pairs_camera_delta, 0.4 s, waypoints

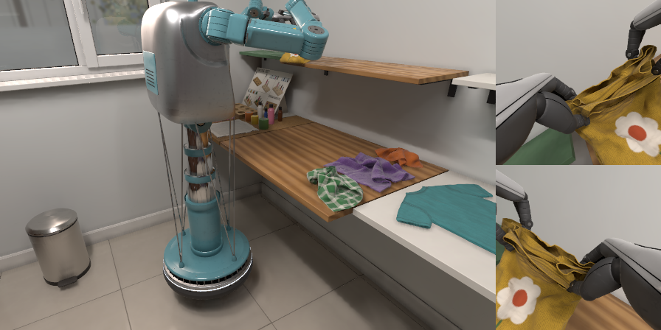R 287 -589 1420, 16 57 80, 72 -62 30, 4, tips 15 35 124, 20 54 125, 6 55 124. L 220 -636 1526, 50 81 31, -81 56 -17, 2, tips 16 -38 124, 22 -55 125, 5 -55 124. Base. Camera 1328, -2 -91 -41

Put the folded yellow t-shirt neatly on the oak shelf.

R: position x=+79 y=+33 z=+63 rotation rx=-1.7 ry=-1.3 rz=+2.5 grip=-4 thumb thumb_x=+5 thumb_y=+38 thumb_z=-20 index index_x=+0 index_y=-22 index_z=-11 middle middle_x=-1 middle_y=-12 middle_z=-6 | L: position x=+80 y=+33 z=+63 rotation rx=-1.4 ry=-1.0 rz=+2.5 grip=-2 thumb thumb_x=+4 thumb_y=-38 thumb_z=-21 index index_x=-3 index_y=+22 index_z=-11 middle middle_x=+0 middle_y=+10 middle_z=-5
